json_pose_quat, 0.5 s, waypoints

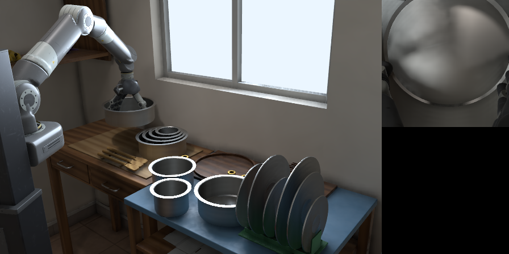R 724 -100 159, 0 0 -100, 29 96 0, 152, tips 0 -100 170, 30 106 169, 0 111 166, -30 107 169. Base. Camera -953 -818 721, 91 23 -34, 23 -97 -4
{"arm": {"position": [0.724, -0.100, 0.159], "rotation": [0.000, 0.145, 0.989, 0.001], "gripper": 0.152, "thumb": [0.000, -0.100, 0.170], "index": [0.030, 0.106, 0.169], "middle": [0.000, 0.111, 0.166], "ring": [-0.030, 0.107, 0.169]}, "base": [0.000, 0.000, 0.000]}

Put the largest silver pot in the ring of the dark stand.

{"arm": {"position": [0.671, -0.214, 0.161], "rotation": [-0.004, 0.235, 0.972, -0.001], "thumb": [0.000, -0.125, 0.152], "index": [0.030, 0.119, 0.160], "middle": [0.000, 0.125, 0.156], "ring": [-0.030, 0.121, 0.159]}}
